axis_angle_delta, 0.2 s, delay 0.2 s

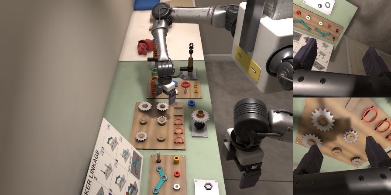R 406 -169 139, 0 0 -100, -48 88 0, 88. L 371 498 433, 0 0 -100, 0 100 0, 94. Base. Camera 651 876 1040, -11 -76 -64, -98 19 -6

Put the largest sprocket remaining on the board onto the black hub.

right position: 7.1 -6.2 -3.2; rotation: -0.02 -0.05 -1.00 5.0
left position: 0.0 0.0 0.0; rotation: 0.70 0.70 -0.14 0.1
base: 0.0 0.0 0.0
